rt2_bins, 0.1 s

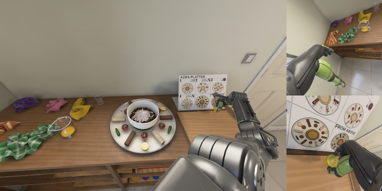R 125 -856 74, 1 -3 -100, 40 -92 3, 26, tips 15 18 125, 15 73 125, 6 44 70, -10 40 63, -21 39 56. L 290 437 469, 0 0 -100, -100 0 0, 96, tips 15 12 123, 21 -106 124, 4 -106 125, -13 -107 122, -28 -104 102. Base. Head -40 37. Camera 85 -58 614, 61 -51 -60, -64 -77 0

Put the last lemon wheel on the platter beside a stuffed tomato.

0 140 141 135 123 126 131 228 128 128 128 127 127 128 128 128 127 128 128 127 128 128 128 128 128 128 128 128 128 0 128 128 128 128 128 128 128 128 128 128 128 128 128 128 128 128 128 128 128 128
